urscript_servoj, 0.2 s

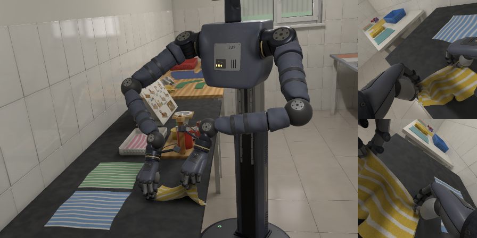R joints 56 35 -104 86 14 -40 85, 536 -133 16, 1 5 -100, 98 18 2, 0, tips 16 42 122, 22 55 125, 5 56 124, -10 42 57, -22 42 51. L joints 48 25 -82 95 24 -66 82, 504 19 89, -11 -18 -98, -99 -1 12, 0, tips 17 -43 122, 22 -57 125, 8 -54 124, -10 -43 56, -22 -42 51. Torso joints 843. Base. Camera 1423 658 706, -77 -55 -31, -56 83 -8
servoj([0.9834, 0.6070, -1.8087, 1.4924, 0.2510, -0.6991, 1.4824]) # right
rq_move(255) # right
set_thumb([0.016, 0.042, 0.122]) # right
set_index([0.022, 0.055, 0.125]) # right
set_middle([0.005, 0.056, 0.124]) # right
set_ring([-0.010, 0.042, 0.057]) # right
set_little([-0.022, 0.042, 0.051]) # right
servoj([0.8417, 0.4428, -1.4367, 1.6587, 0.4106, -1.1445, 1.4311]) # left
rq_move(255) # left
set_thumb([0.017, -0.043, 0.122]) # left
set_index([0.022, -0.057, 0.125]) # left
set_middle([0.008, -0.054, 0.124]) # left
set_ring([-0.010, -0.043, 0.056]) # left
set_little([-0.022, -0.042, 0.051]) # left
set_torso([0.843])
set_base([0.000, 0.000, 0.0000])

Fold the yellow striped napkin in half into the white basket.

servoj([0.9852, 0.6078, -1.8087, 1.4953, 0.2534, -0.7019, 1.4810]) # right
set_thumb([0.019, 0.068, 0.109]) # right
set_index([0.020, 0.041, 0.119]) # right
set_middle([0.005, 0.044, 0.118]) # right
set_ring([-0.011, 0.042, 0.056]) # right
set_little([-0.021, 0.041, 0.051]) # right
set_thumb([0.019, -0.068, 0.109]) # left
set_index([0.020, -0.040, 0.118]) # left
set_middle([0.005, -0.043, 0.117]) # left
set_little([-0.021, -0.042, 0.051]) # left
set_base([0.000, 0.000, 0.0001])
